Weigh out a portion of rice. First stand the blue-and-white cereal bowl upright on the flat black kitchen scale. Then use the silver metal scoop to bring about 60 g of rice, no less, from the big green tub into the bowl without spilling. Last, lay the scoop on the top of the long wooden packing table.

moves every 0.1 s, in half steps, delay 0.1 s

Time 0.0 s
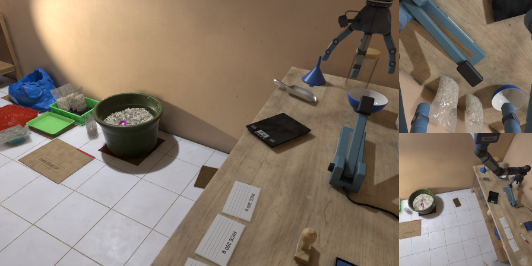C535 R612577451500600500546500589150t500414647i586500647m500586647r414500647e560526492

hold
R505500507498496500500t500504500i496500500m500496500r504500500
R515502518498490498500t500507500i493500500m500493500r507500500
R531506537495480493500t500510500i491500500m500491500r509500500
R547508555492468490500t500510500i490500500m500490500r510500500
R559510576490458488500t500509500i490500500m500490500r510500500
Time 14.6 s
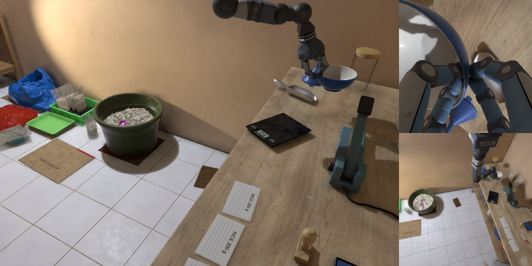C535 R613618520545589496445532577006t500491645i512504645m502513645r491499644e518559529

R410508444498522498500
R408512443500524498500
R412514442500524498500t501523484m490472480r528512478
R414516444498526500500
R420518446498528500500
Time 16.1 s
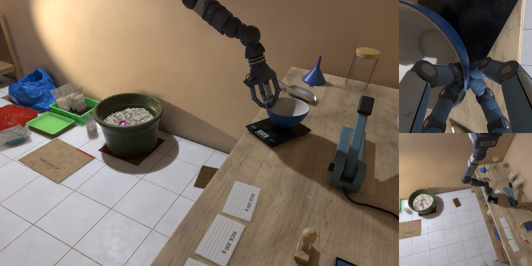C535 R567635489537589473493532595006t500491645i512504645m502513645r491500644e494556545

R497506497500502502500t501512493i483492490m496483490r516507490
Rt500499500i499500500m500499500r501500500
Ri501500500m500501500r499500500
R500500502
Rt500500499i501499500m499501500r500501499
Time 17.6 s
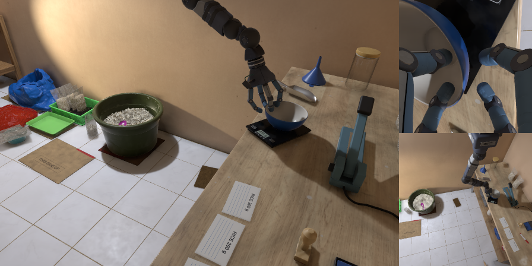C535 R566637489536589472494532595046t500469647i531500647m500531647r469500646e494556544

hold
R498490502
R493478505
R488460510
R485442513
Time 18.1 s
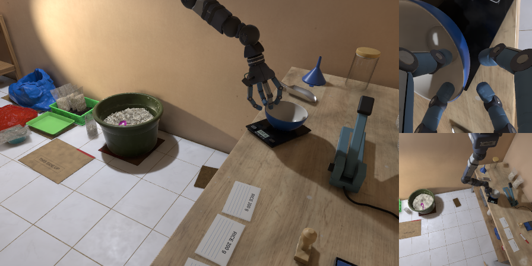C535 R565632490536589472494532595046t500469647i531500647m500531647r469500646e492555546

R485430521502502498500
R492430529507506497500t500498500i502500500m500502500r498500500
R511444545517514498500t500495500i505500500m500505500r495500500
R532462562527522498500t500492500i509500500m500509500r492500500
R549482576535530499500t500490500i511500500m500511500r490500500
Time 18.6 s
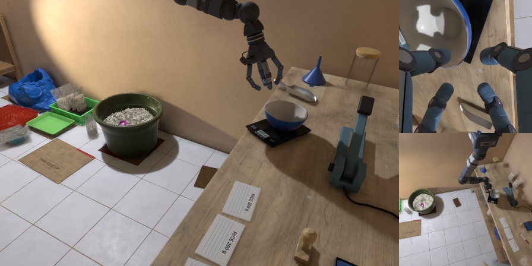C535 R566616500535591479504521598055t500464647i535500647m500535647r465500646e484553543

R557498584538538502500t500489500i511500500m500511500r489500500
R561510585536544506500t500489500i511500500m500511500r488500500
R560516583533548507500t500489500i512500500m500512500r488500500
R560518581529550508500t500489500i512500500m500512500r488500500
R557520578525550509500t500489500i512500500m500512500r488500500
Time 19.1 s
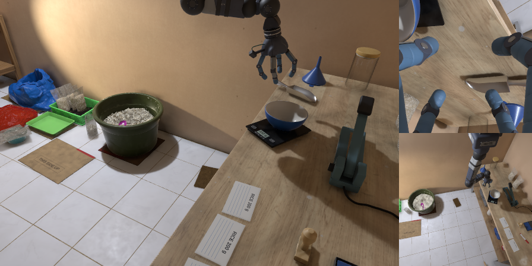C535 R581619522526596495544492590089t500447647i552500647m500552647r448500647e498558529

R552520583522552511500t500489500i512500500m500512500r488500500
R546522588520552512500t500491500i509500500m500509500r491500500
R543524595516542512500r494500500
R540526601512530513500
R535528602507512514500
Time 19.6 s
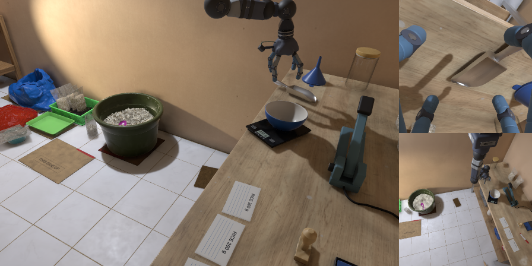C535 R593627546515599501577488563113t500435647i564500647m500564647r435500647e519559532

R533530601504496511500
R525528591500486508500
R518526576501482506500
R512518550501484504500
R506510528500490502500
